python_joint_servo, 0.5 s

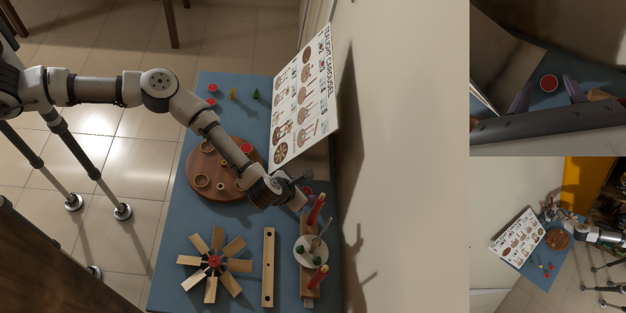R joints -30 82 103 61 -42 -73 84, 979 117 44, 46 54 -71, 76 -64 1, 58. Torso joints 679. Base. Camera 909 -384 940, -15 52 -84, 96 27 0
arm.servo_j([-0.531, 1.428, 1.806, 1.070, -0.734, -1.275, 1.467])
arm.gripper.move(0.058)
torso.move(0.679)
base.move(0.000, 0.000, 0.000)

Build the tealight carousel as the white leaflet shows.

arm.servo_j([-0.505, 1.391, 1.811, 0.987, -0.718, -1.222, 1.482])
